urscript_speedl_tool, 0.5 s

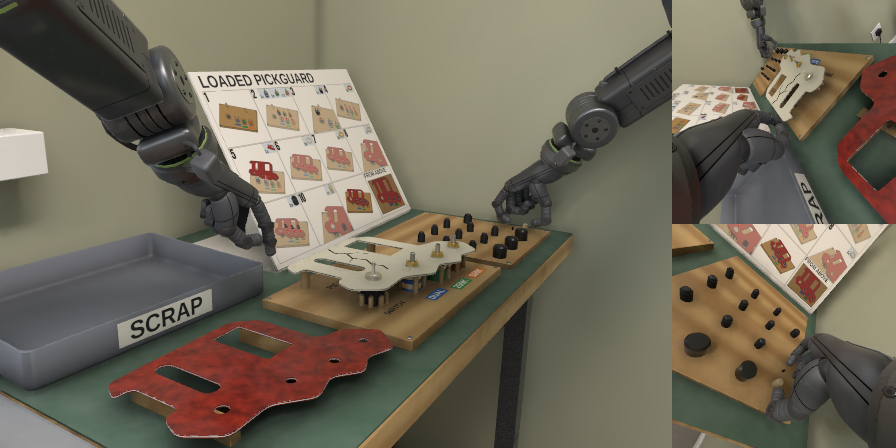R 312 267 968, 4 100 -3, -74 6 67, 21, tips 14 18 90, 13 66 92, 5 36 62, -8 34 55, -18 33 50. L -114 207 617, -11 99 8, -62 0 -78, 0, tips 28 -66 80, 24 -92 102, 5 -33 54, -8 -32 50, -19 -32 46. Base. Camera 273, 0 26 96, 100 -1 0

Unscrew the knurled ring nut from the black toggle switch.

speedl(in_tool([0.178, -0.008, -0.082, 0.31, -0.15, -0.71]), a=5) # right
rq_move(195) # right
set_thumb([0.000, 0.000, 0.000]) # right
set_index([0.002, -0.010, -0.002]) # right
set_middle([0.000, 0.000, 0.000]) # right
set_ring([0.000, 0.000, 0.000]) # right
set_little([0.000, 0.000, 0.000]) # right
speedl(in_tool([0.001, 0.002, -0.001, 0.00, 0.00, 0.00]), a=5) # left
rq_move(254) # left
set_thumb([0.000, 0.000, 0.000]) # left
set_index([0.000, 0.000, 0.000]) # left
set_middle([0.000, 0.000, 0.000]) # left
set_ring([0.000, 0.000, 0.000]) # left
set_little([0.000, 0.000, 0.000]) # left
set_base([0.000, 0.000, 0.000])
